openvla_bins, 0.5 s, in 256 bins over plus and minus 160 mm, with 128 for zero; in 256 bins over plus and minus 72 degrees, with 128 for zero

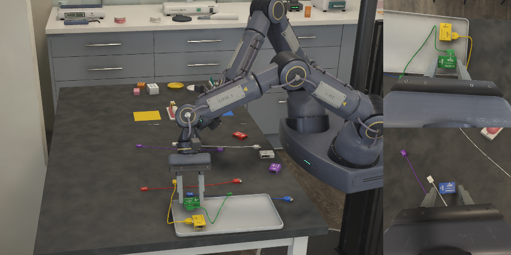R 8 22 1823, -49 62 62, 55 -33 77, 54. L -2 193 1446, 4 100 -9, -99 3 -12, 45. Camera 1616, 1 -91 -41

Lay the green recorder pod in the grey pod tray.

124 137 135 128 129 128 126 127 136 132 128 128 128 80
